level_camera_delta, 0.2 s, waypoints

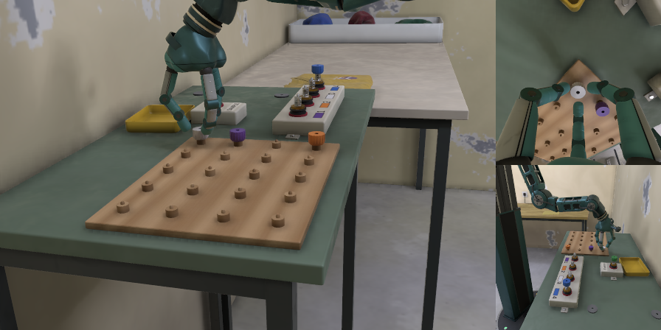R -90 243 892, 0 100 0, 100 0 -5, 33, tips 0 -25 153, 22 13 153, -21 12 152. Base. Camera 292, -1 34 94, 100 4 0

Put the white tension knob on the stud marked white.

R499510501500500500501t500499500i500500500m500501500 B500500500
